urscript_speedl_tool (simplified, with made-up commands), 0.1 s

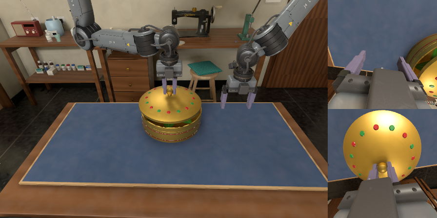R 12 415 672, 0 100 0, -100 0 4, 27. L 278 468 636, 0 100 0, -100 0 4, 94. Base. Camera 596, -2 60 80, 100 3 0

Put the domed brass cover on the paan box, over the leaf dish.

right: speedl(in_tool([-0.007, -0.006, -0.001, 0.00, 0.00, 0.00]), a=5)
right: rq_move(253)
left: speedl(in_tool([-0.003, -0.004, 0.004, 0.00, 0.00, 0.00]), a=5)
left: rq_move(1)
set_base([0.000, 0.000, 0.00])
